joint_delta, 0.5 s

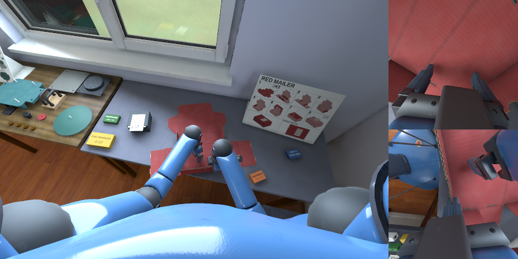R joints -19 -11 114 1 -103 -75, 346 -119 69, 0 1 -100, 100 8 0, 2. L joints -32 12 81 0 -92 -24, 442 -13 28, 1 -1 -100, -83 -56 0, 94. Torso joints 717. Base. Head -2 59. Camera 95 -3 867, 51 -2 -86, -4 -100 0

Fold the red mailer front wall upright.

R498498482497523503498 L557573443502483252500 T499 B500500500
